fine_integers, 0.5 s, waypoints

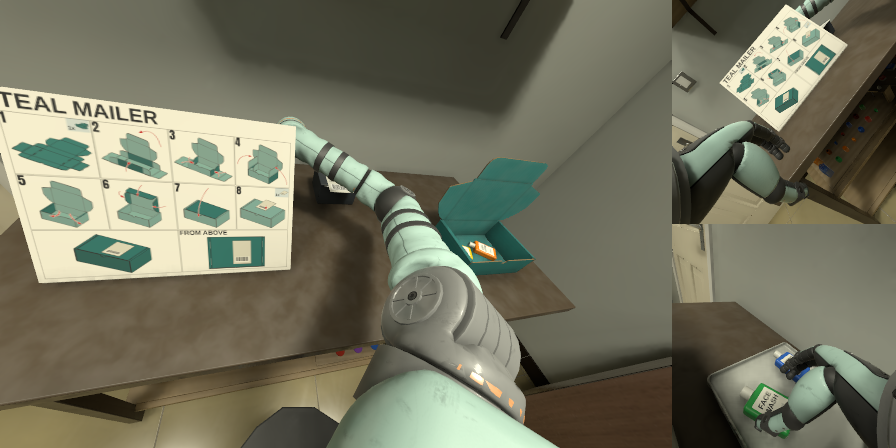R 656 -397 57, 16 44 -88, 94 -35 0, 59, tips 13 4 105, 18 75 105, 4 75 106. L 441 180 97, 11 -12 -99, -64 76 -16, 44, tips 13 -11 105, 18 -68 105, 3 -68 106. Base. Head -54 35. Camera 186 -72 447, 30 -66 -69, -78 -58 22
65585,-39684,5687,-23045,-16088,-5749,5893,1263,374,10462,1780,7518,10543,373,7537,10555,44109,17982,9732,-10546,28884,-2304,4391,1271,-1114,10473,1796,-6778,10547,339,-6753,10551,0,0,0,-9479,6195

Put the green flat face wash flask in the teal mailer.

65585,-39684,1687,-22958,-16135,-5806,5911,1264,421,10458,1776,7448,10541,378,7474,10554,44122,17918,9754,-10524,28876,-2354,4411,1264,-1104,10471,1802,-6791,10545,340,-6747,10555,42,72,12,-9464,6198
